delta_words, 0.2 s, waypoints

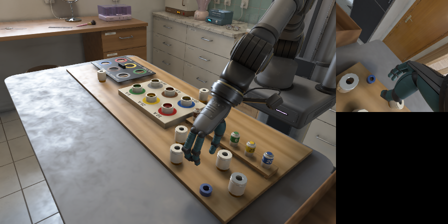R 88 320 369, 1 100 1, -81 1 -59, 36, tips 13 15 104, 20 63 106, 6 64 105. Base. Camera 408, 2 52 86, 100 -4 0

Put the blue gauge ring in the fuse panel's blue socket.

R right 12 down 18 near 31 ccw 1 open 1t500500500i500500500m500500500 B500500500
